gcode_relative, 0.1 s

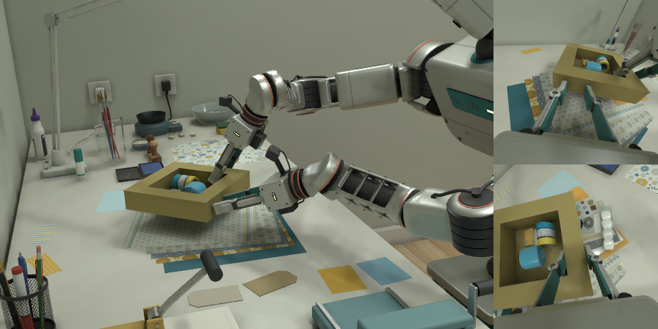R 763 -250 95, 41 -37 -84, -67 -75 0, 40. L 788 -78 84, 71 -62 -34, -66 -75 0, 40. Camera 1069 1205 605, -24 -92 -31, -96 27 -6

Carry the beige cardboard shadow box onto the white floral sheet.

T1 G91 G1 X-13.4 Y-15.2 Z-0.2 A0.2 B-0.1 C-0.7 S0.0
T2 G91 G1 X-12.1 Y-15.8 Z-0.3 A0.0 B0.0 C-0.9 S40.3
